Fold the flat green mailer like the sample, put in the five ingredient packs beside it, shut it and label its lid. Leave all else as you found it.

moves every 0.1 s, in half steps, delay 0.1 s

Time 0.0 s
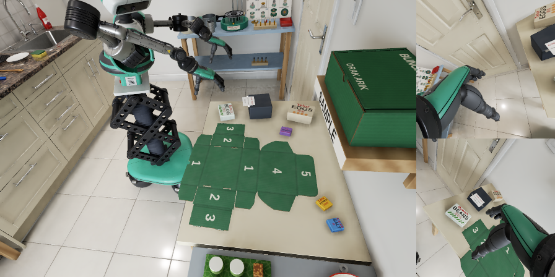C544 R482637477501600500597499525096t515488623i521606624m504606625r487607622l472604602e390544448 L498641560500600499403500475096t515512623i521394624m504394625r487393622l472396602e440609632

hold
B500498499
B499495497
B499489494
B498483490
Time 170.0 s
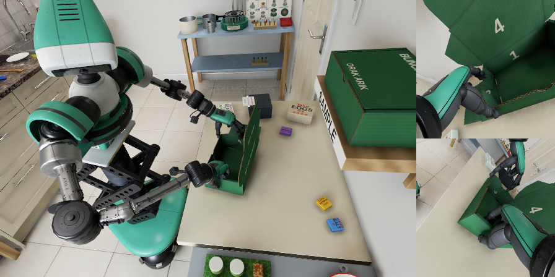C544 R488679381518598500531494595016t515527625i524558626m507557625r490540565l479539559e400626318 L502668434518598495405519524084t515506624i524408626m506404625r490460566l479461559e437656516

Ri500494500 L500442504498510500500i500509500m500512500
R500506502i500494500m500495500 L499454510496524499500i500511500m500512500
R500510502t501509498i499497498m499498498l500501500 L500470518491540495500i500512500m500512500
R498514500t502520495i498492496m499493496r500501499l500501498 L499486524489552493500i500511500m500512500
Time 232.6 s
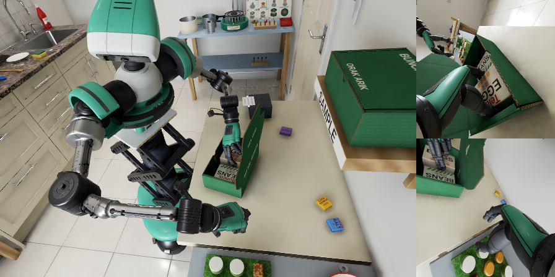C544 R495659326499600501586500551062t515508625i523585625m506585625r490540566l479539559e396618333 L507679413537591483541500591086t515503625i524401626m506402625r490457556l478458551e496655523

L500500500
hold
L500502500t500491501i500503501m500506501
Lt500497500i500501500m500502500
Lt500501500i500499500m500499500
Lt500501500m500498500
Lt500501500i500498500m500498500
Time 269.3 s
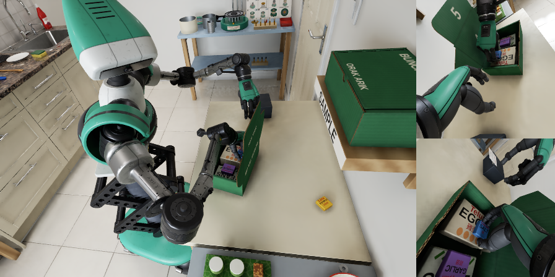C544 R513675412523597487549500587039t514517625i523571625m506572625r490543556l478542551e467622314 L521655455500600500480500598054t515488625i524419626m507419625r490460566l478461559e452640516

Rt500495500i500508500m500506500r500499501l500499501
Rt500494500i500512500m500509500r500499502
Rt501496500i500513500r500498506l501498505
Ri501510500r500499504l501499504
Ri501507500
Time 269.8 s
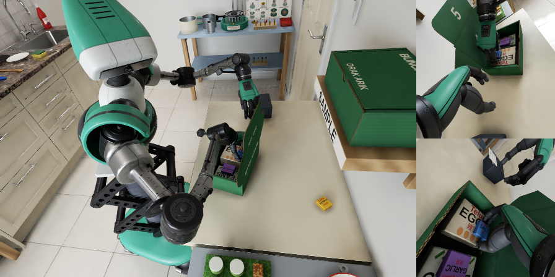C544 R513675412523597487549500587055t515512625i523582625m506581625r490541560l478540554e467622314 L521655455500600500480500598054t515488625i524419626m507419625r490460566l478461559e452640516

Ri501504500r500498503l500500502
Rt500501500i501502500r500498503
Ri501500500r500499503l500500502
Ri501499501l500500502
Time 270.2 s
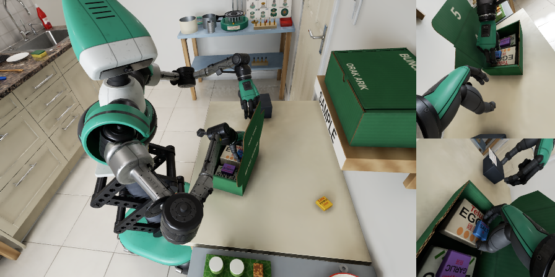C544 R513675411523597487549500587057t515512625i524586625m506581625r490539563l478539557e467622314 L521655455500600500480500598054t515488625i524419626m507419625r490460566l478461559e452640516

Ri500498501r500501502
R498496500i500497500l500500502
R500472500i500497500l501500501
R500446498i500497500
R493438491502498502500
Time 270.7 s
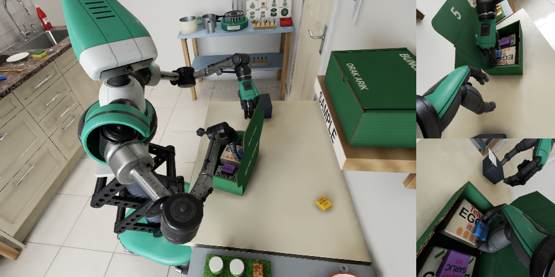C544 R513671412523597487549500587055t515512625i524583626m506581625r490540566l479539559e467620314 L521655455500600500480500598054t515488625i524419626m507419625r490460566l478461559e452640516

R483446478509494505500
R462468450516486512500
R440488425524480517500
R432498412527480519500
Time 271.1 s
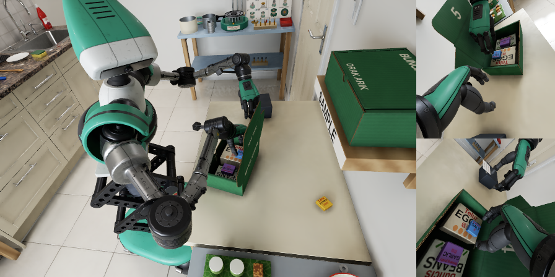C544 R507662405518598497542495591054t515513625i524581626m506581625r490540566l479540559e453612303 L521655456500600500480500598054t515488625i524419626m507419625r490460566l478461559e452640516

R436498407522482517500
R444498406518486514500
R450500406513490510500e379450483
R456502403507492505500e386462494
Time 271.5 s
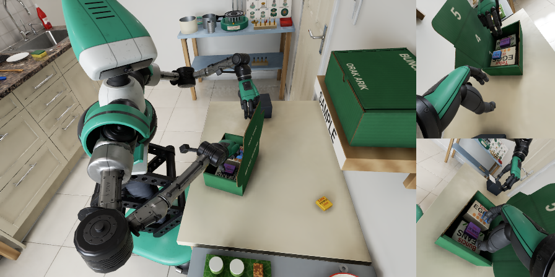C544 R493661385507599514532485593054t515512625i524581626m506581625r490540566l479540559e425600295 L521655455500600500480500598054t515488625i524419626m507419625r490460566l478461559e452640516

R459500400
R463500400498500502500
R470502403499506504500
R485502411497516504500
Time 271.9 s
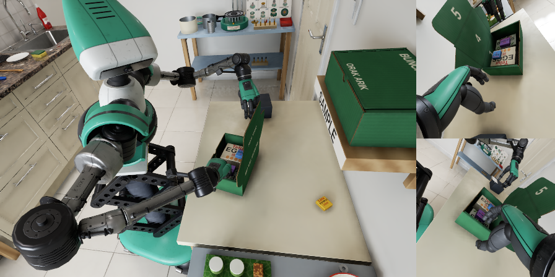C544 R485661364506599516531483594054t515512625i524581626m506581625r490540566l479540559e404594297 L521655455500600500480500598054t515488625i524419626m507419625r490460566l478461559e452640516

R498502420495524505500
R513500430493536505500
R527500438493546507500
R540500449491552507500
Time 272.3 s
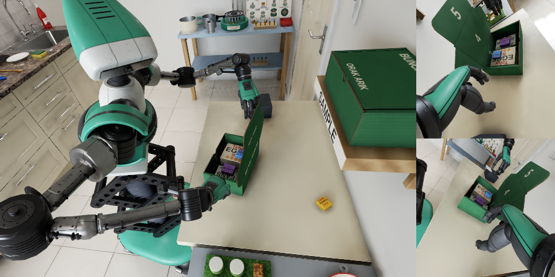C544 R486661348506599511551488585054t515512625i524581626m506581625r490540566l479540559e396590300 L521655455500600500480500598054t515488625i524419626m507419625r490460566l478461559e452640516

R551502457491552507500
R563502470493546505500
R574504483492538503500
R584504497494528501500
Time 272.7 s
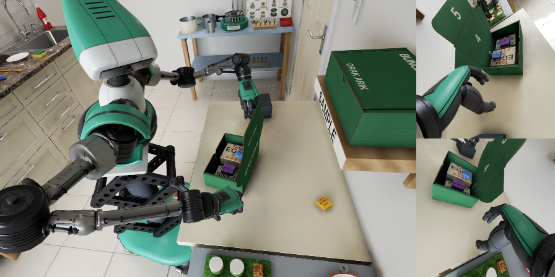C544 R497662339503600504578495562054t515512625i524581626m506581625r490540566l479540559e405584299 L521655455500600500480500598054t515488625i524419626m507419625r490460566l478461559e452640516

R592504509496520500500
R599506516498512500500
R606508523
R608508527498502498500
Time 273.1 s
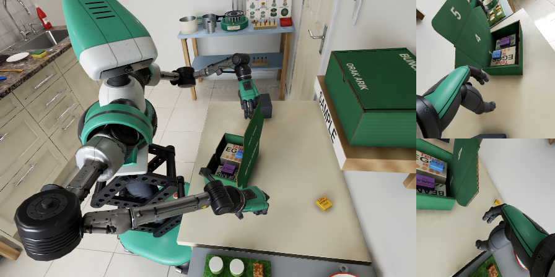C544 R514663340502600502586498552054t515512625i524581626m506581625r490540566l479540559e419588296 L521655455500600500480500598054t515488625i524419626m507419625r490460566l478461559e452640516

R608508527498502500500
R608506527498504500500
R608506527
R608508527498504498500e594574545
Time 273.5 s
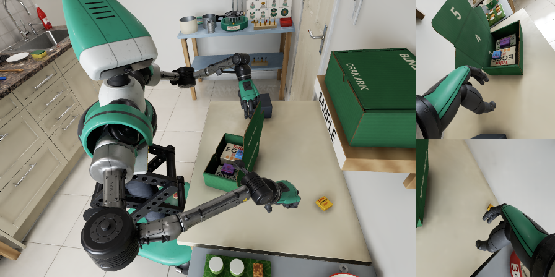C544 R540665346500600502587499549054t515513625i524581626m506581625r490540566l479540559e445612299 L521655455500600500480500598054t515488625i524419626m507419625r490460566l478461559e452640516

R608508527e596558556
R610504528498502498500e595546567
R606506529498502498500
R598506526498502498500
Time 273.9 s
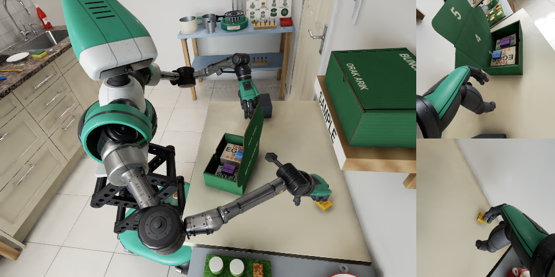C544 R563666352500600501588499548054t515513625i524581626m506581625r490540566l479540559e465623313 L521655455500600500480500598054t515488625i524419626m507419625r490460566l478461559e452640516

R586506524498502498500
R559504517
R534500512498500498500
R515498504
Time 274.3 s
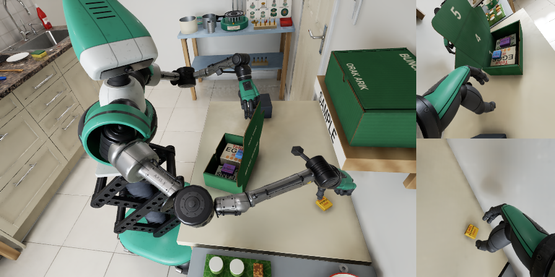C544 R578668356499600501589500547054t515513625i524581626m506581625r490540566l479540559e475624324 L521655455500600500480500598054t515488625i524419626m507419625r490460566l478461559e452640516

hold
hold
hold
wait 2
R500498500
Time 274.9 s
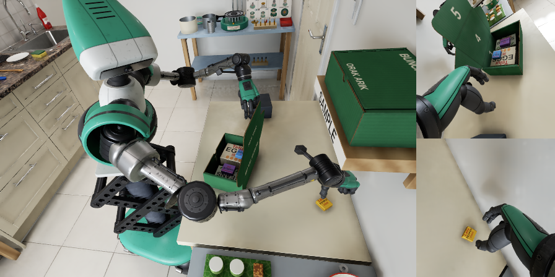C544 R580668356500600500588500547054t515512625i524581626m506581625r490540566l479540559e477624326 L521655455500600500480500598054t515488625i524419626m507419625r490460566l478461559e452640516

hold
R500498502
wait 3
R496530500t500496500i500504500m500504500
R494562503
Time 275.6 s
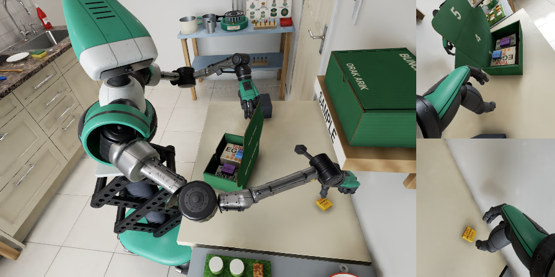C544 R580668357500600500588500547054t515512625i524581626m506582625r490540566l479540559e477625326 L521655455500600500480500598054t515488625i524419626m507419625r490460566l478461559e452640516

R494578503
R498570500
R498554500
R498538500
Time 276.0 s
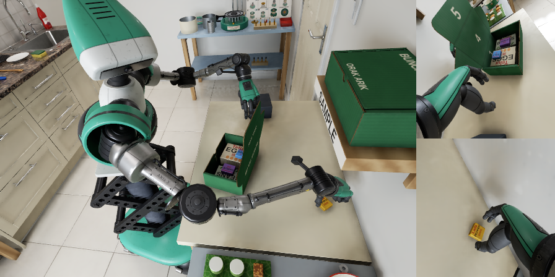C544 R579682357500600500589500547061t515509625i524585626m506585625r490540566l479540559e476629327 L521655455500600500480500598054t515488625i524419626m507419625r490460566l478461559e452640516

R500518500
hold
hold
hold
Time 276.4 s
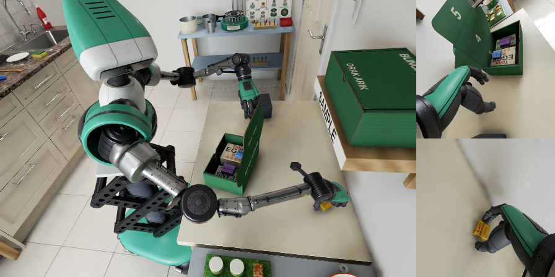C544 R579687357500600500589500546061t515509625i524585626m506585625r490540566l479540559e476631328 L521655455500600500480500598054t515488625i524419626m507419625r490460566l478461559e452640516

Rt500504500i500496500m500495500
hold
Ri500496500m500495500
Rt500503500i500496500m500495500
Rt500503500i500495500m500495500
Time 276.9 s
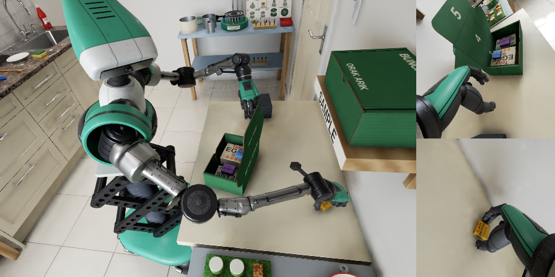C544 R579687357500600500589500546053t515512625i524581626m506580625r490540566l479540559e476631328 L521655455500600500480500598054t515488625i524419626m507419625r490460566l478461559e452640516

Rt500504500i500494500m500495500
Rt500504500i500494500m500495500
Rt500504500i500494500m500495500
Rt500505500i500494500m500495500
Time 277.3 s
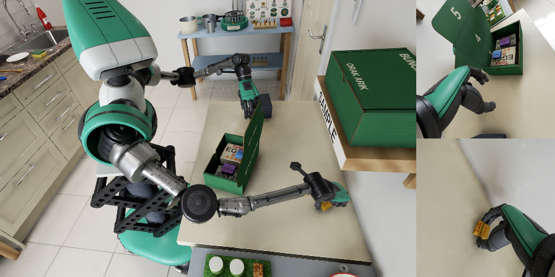C544 R579687357500600500589500546042t515517625i524574626m506573625r490540566l479540559e476631328 L521655455500600500480500598054t515488625i524419626m507419625r490460566l478461559e452640516

Rt500505500i500493500m500495500
Rt500501499i500498499m500499499
Rt500506499i499497499m500498499
Rt501511498i499496499m500497499r500500497l500500498
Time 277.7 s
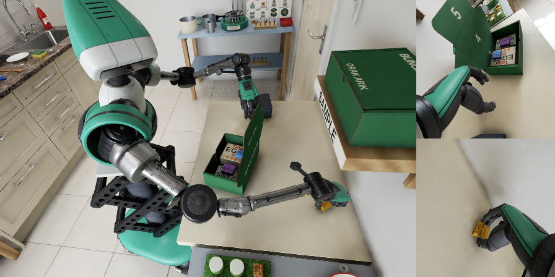C544 R579687357500600500589500546037t515518625i524570625m506570625r490540566l479540559e476631328 L521655455500600500480500598054t515488625i524419626m507419625r490460566l478461559e452640516

Rt501514498i499494499m500495499
Rr500500497l500500497
Ri499492498m500494498r500500497
Rr500500497l501501498
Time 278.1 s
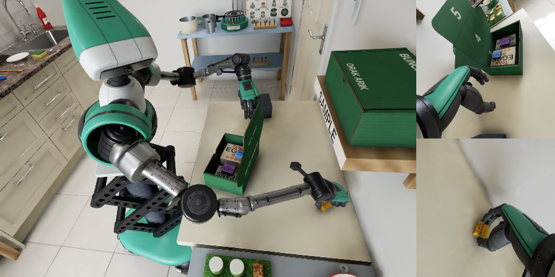C544 R579687357500600500589500546035t515520625i524570626m506570625r490540562l479540556e476631328 L521655455500600500480500598054t515488625i524419626m507419625r490460566l478461559e452640516

Rr500500497l501501498
hold
Rr500501497l500500498
hold
Rl500500498
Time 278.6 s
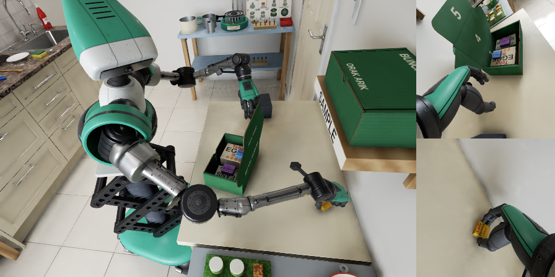C544 R579687357500600500589500546035t515520625i524569625m506570625r491541558l479540553e476631328 L521655455500600500480500598054t515488625i524419626m507419625r490460566l478461559e452640516

hold
Rr499501499l500501498
R500490500
R500474500
R488456498r500501499
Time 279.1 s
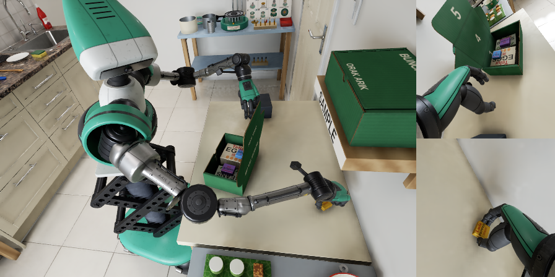C544 R579685357500600500588500547035t515520625i524569625m506570625r490542557l478541551e476631328 L521655455500600500480500598054t515488625i524419626m507419625r490460566l478461559e452640516

R469444494e476476457
R442446487500498500500e456474435
R417462478502496500500e434476422
R398478475e419472419
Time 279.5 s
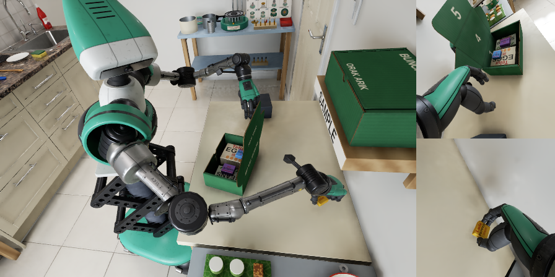C544 R568674354501600500588499547035t515520625i524569625m506570625r490542556l478541551e466626315 L521655455500600500480500598054t515488625i524419626m507419625r490460566l478461559e452640516

R394480475502496500500
R392480477
R392482477502496502500
R394480475
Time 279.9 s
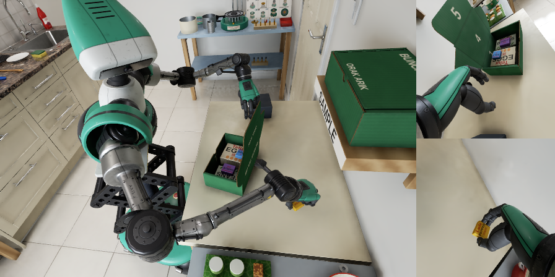C544 R545670349502600500587498549035t515520625i524569625m506570625r490542556l478541551e447615300 L521655455500600500480500598054t515488625i524419626m507419625r490460566l478461559e452640516

R396480475502496502500
R394482475
R394482475e410406491
R394482475502496502500
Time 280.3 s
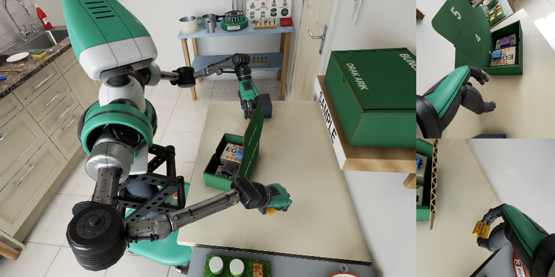C544 R523666343503600501586497551035t515520625i524569625m506570625r490542556l478541551e428595295 L521655455500600500480500598054t515488625i524419626m507419625r490460566l478461559e452640516

R396480477502494500500
R401482482502490500500
R408484489504484500500
R417488500506476499500
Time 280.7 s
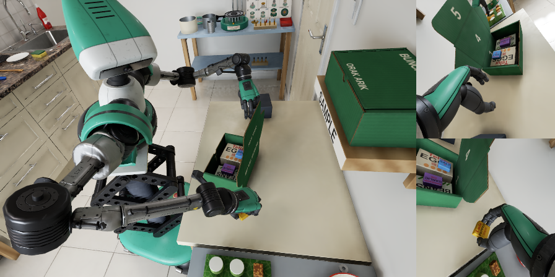C544 R505663339504600502583496556035t515520625i524569625m506570625r490542556l478541551e413583298 L521655455500600500480500598054t515488625i524419626m507419625r490460566l478461559e452640516

R427492511506466497500
R437494526508456497500
R444496537509448495500
R456498548509446495500
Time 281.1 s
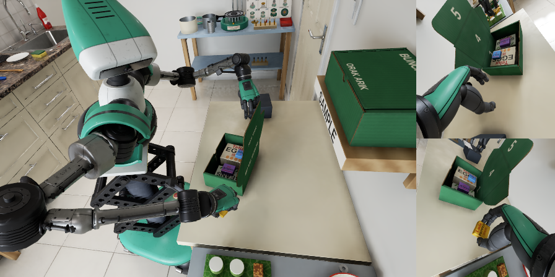C544 R488661344506600508561490579035t515520625i524569625m506570625r490542556l478541551e396587300 L521655455500600500480500598054t515488625i524419626m507419625r490460566l478461559e452640516

R469500556507450495500
R484500566506458497500
R497500575506470497500
R510500583504480498500
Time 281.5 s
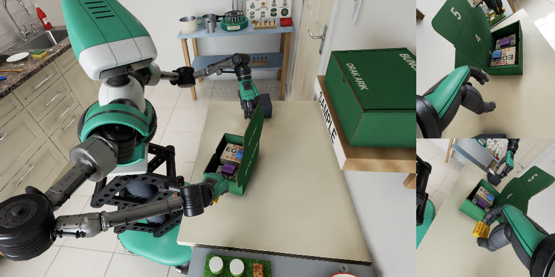C544 R484661359505599514534485593035t515520625i524569625m506570625r490542556l478541551e402592297 L521655455500600500480500598054t515488625i524419626m507419625r490460566l478461559e452640516

R523500590
R532498595
R537498598502502500500
R539500600500506500500
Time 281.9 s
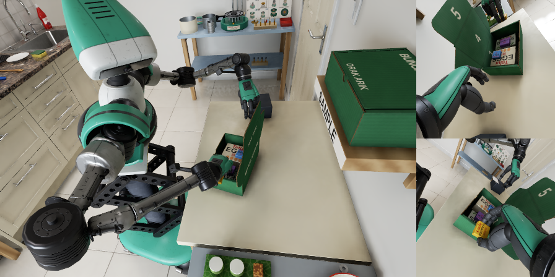C544 R489661376505599515530484594035t515520625i524569625m506570625r490542556l478541551e416595295 L521655455500600500480500598054t515488625i524419626m507419625r490460566l478461559e452640516

R539502602496508500500
R537500604492512503500
R535500604488516503500
R533500599486520504500e625560561
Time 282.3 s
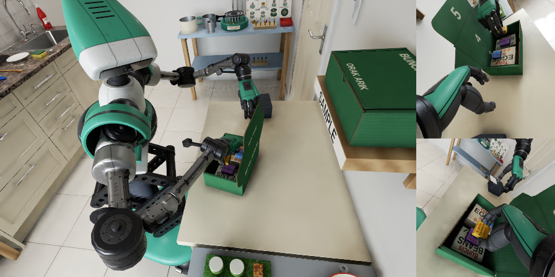C544 R497662401502600509538491592035t515520625i524569625m506570625r490542556l478541551e448612300 L521655455500600500480500598054t515488625i524419626m507419625r490460566l478461559e452640516

R530500593486520504500
R523500572488516501500
R514500545492510501500
R506500519496506500500
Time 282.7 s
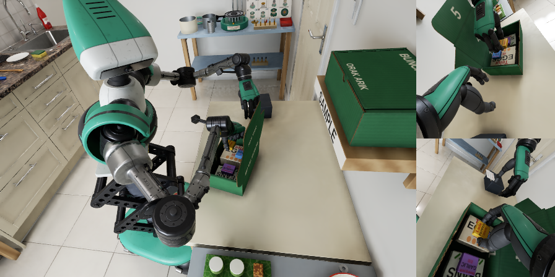C544 R502662416500600501547499588035t515520625i524569625m506570625r490542556l478541551e464618311 L521655456500600500480500598054t515488625i524419626m507419625r490460566l478461559e452640516

R503500506
hold
hold
R498534502
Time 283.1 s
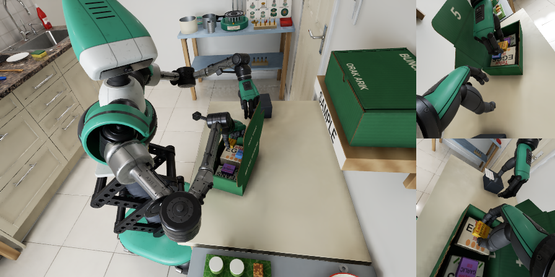C544 R503662417500600500549500587035t515520625i524569625m506570625r490542556l478541551e468620314 L521655455500600500480500598054t515488625i524419626m507419625r490460566l478461559e452640516

R497564504
R498564502
R500542500
R500522500
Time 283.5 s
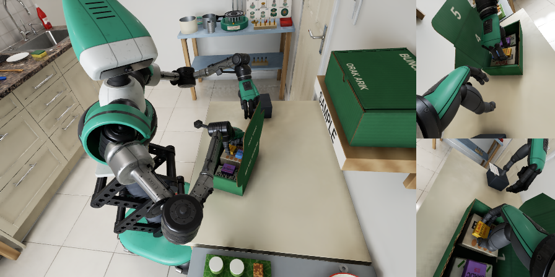C544 R502674418500600500549500587035t515520625i524569625m506570625r490542556l478541551e467624314 L521655455500600500480500598054t515488625i524419626m507419625r490460566l478461559e452640516

R498506500t502513498i500494499r500501500
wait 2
Rt501510498i500495499m499496499
Rt500503500i500498500m500499500
Rt500499500i500501500m500501500
Rt500499500i500501500m500501500
Rt500498500i500502500m500502500
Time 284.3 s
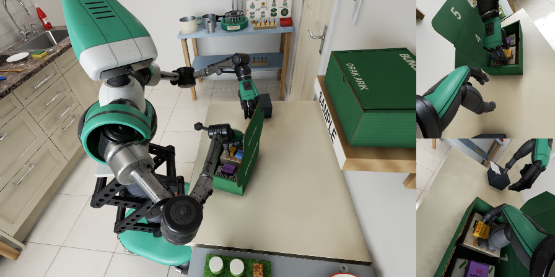C544 R502675418500600500549500587037t515518625i524570626m506571625r490543556l478541551e467624314 L521655455500600500480500598054t515488625i524419626m507419625r490460566l478461559e452640516

Rt500498500i500502500m500502500
Rt500495500i499507500m500506500r500499501l500499501
Rt500494500i499509500m500509500r500500503l501497503
Rt500496500r500499504l500498505
